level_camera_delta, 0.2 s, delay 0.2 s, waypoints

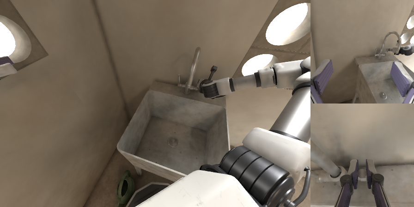R 298 469 596, 17 47 86, 95 16 -27, 13. L -415 177 309, 66 7 74, 74 -15 -65, 96. Camera 1457, 0 75 66, 100 0 0

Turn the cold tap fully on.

R490516475496500498487 L501500500500500500500
